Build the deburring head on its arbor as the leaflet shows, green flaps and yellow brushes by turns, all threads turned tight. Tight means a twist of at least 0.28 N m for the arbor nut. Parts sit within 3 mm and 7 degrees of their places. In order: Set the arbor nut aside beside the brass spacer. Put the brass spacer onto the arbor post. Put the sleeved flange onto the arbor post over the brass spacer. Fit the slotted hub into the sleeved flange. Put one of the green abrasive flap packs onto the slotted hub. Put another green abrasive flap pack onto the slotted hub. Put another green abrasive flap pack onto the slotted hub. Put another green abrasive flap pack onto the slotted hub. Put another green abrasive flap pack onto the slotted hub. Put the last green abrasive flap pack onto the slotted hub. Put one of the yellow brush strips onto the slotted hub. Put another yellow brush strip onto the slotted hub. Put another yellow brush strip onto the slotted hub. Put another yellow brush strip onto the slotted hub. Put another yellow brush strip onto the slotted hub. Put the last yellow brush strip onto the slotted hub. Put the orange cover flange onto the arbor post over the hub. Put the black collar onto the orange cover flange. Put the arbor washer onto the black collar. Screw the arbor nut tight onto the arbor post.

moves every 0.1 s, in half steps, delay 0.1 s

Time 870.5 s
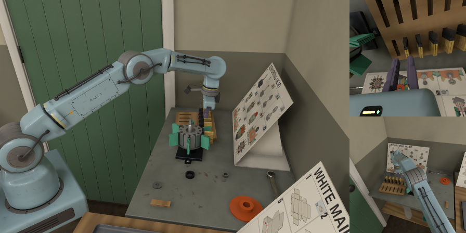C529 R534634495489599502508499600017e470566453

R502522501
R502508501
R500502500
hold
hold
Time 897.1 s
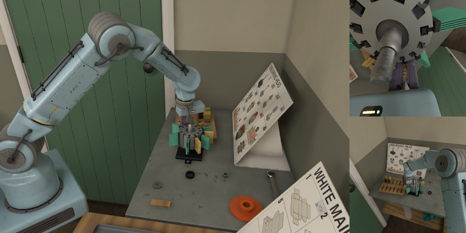C529 R510633472496599512406500465009e463535420

hold
hold
hold
R500500500502500501510
R500500500502500501506
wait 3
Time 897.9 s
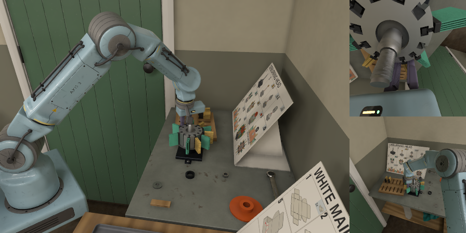C529 R510633472495599512406500465015e463535420

R496498499
R496492499
R496486499
R500474500
R502454501500502500500
R505444509500512500500
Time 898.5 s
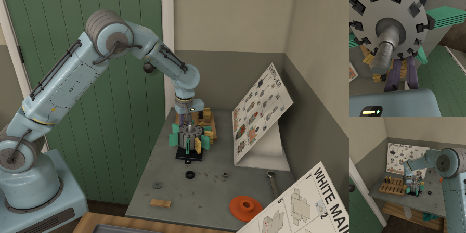C529 R509630472496599512406500465015e462534419

R510452523500526500500
R520476540502544501500
R529500558504562501500
R536516568506574499500
R537522574506580499500
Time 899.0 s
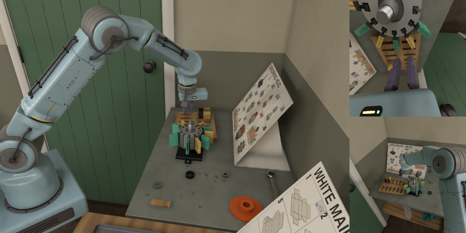C529 R513621479499599515400500496015e459533425

R537522574506580499503
R540522573505582496500
R540522573504582495500
R538522572504580495500
R539524570504582495500
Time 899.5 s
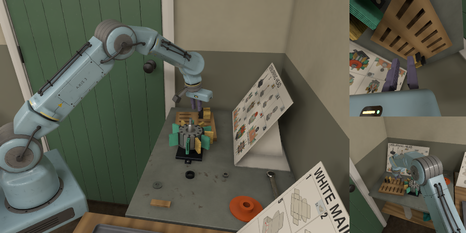C529 R524627499511598515425499566018e460543444

R538524569504582495500
R534522564502576494500
R530522556501564496500
R527520546501554496500
R517522533500540497500
